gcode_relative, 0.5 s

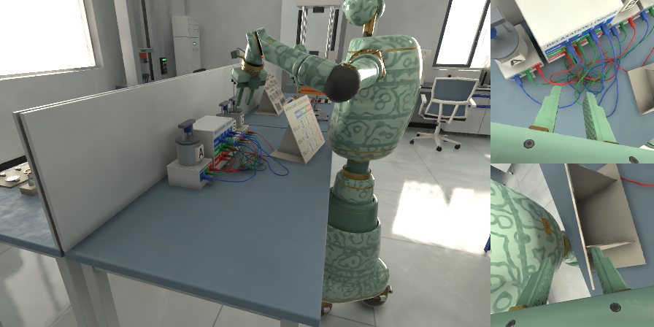R 295 -162 285, -31 58 -75, 86 -17 -48, 50. L 445 374 305, 33 -28 -90, -64 -77 0, 30. Base. Camera 131 1314 499, 28 -87 -40, -95 -31 1

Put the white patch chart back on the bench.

T1 G91 G1 X-12.9 Y-69.1 Z8.1 A0.0 B0.1 C-0.1 S50.4
